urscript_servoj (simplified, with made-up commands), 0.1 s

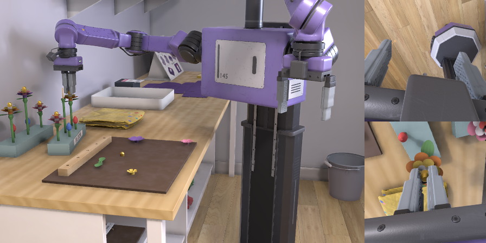R joints 143 90 47 94 48 123 -66, 430 -540 178, 0 0 -100, 47 -88 1, 12. L joints 155 -13 -36 103 49 -78 -21, 454 403 253, 0 0 -100, 0 -100 0, 94. Torso joints 711. Base. Camera 1353 845 484, -72 -64 -26, -67 74 0
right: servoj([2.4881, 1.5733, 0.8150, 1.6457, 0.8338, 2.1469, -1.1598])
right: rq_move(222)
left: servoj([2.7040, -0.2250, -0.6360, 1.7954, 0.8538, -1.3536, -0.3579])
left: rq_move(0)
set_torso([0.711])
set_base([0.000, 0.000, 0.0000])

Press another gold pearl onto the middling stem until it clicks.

right: servoj([2.4938, 1.5758, 0.8200, 1.6484, 0.8222, 2.1649, -1.1701])
right: rq_move(236)
left: servoj([2.7062, -0.2235, -0.6379, 1.7959, 0.8532, -1.3547, -0.3596])
set_base([0.000, 0.000, 0.0001])
